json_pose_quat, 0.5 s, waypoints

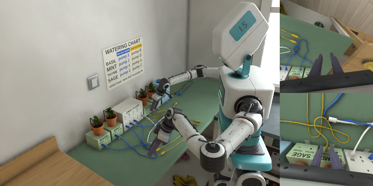R 571 -379 52, 36 -20 -91, 47 88 0, 28. L 497 231 155, 47 0 -88, 1 100 1, 31. Base. Camera 329 1154 955, 19 -88 -44, -98 -19 -6
{"right": {"position": [0.571, -0.379, 0.052], "rotation": [0.203, 0.239, 0.948, -0.052], "gripper": 0.028}, "left": {"position": [0.497, 0.231, 0.155], "rotation": [0.243, 0.004, 0.970, 0.003], "gripper": 0.031}, "base": [0.000, 0.000, 0.000]}

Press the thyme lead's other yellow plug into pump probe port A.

{"right": {"position": [0.517, -0.419, 0.083], "rotation": [0.187, 0.424, 0.882, -0.089]}}
